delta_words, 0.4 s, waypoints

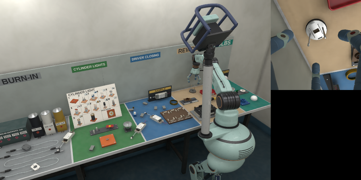R 559 958 1823, 1 100 0, -46 0 -89, 90, tips 0 -53 147, 46 26 147, -46 26 147. Base. Camera 1082, -3 49 87, 100 5 0

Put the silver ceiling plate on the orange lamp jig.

R left 9 down 31 near 2 open 1t500500500i501501500m499501500 B500500500
